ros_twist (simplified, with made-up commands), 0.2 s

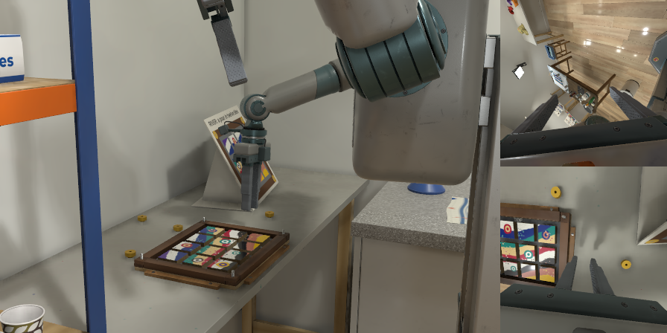R 450 -501 67, 2 12 -99, -20 -97 -12, 32. L 273 261 519, -42 65 -64, -1 -70 -71, 128. Base. Camera 35 999 539, 26 -94 -23, -96 -27 1

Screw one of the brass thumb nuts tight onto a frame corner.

right_twist: {linear: {x: -0.053, y: -0.235, z: -0.001}, angular: {x: -0.20, y: 0.02, z: -0.20}}
right_gripper: {position: 0.040}
left_twist: {linear: {x: 0.000, y: 0.000, z: 0.000}, angular: {x: 0.00, y: 0.00, z: 0.00}}
left_gripper: {position: 0.128}
cmd_vel: {linear: {x: 0.000, y: 0.000}, angular: {z: 0.00}}
